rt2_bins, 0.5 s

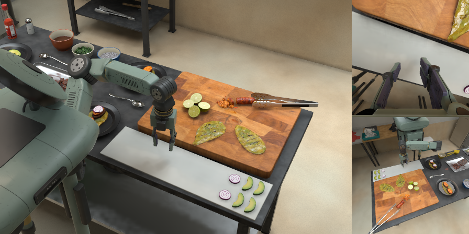R 496 -224 90, 0 1 -100, 30 -95 -1, 47. Base. Camera -512 -810 1228, 67 36 -66, 48 -88 1

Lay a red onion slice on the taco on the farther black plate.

0 106 38 128 127 127 148 154 128 128 128
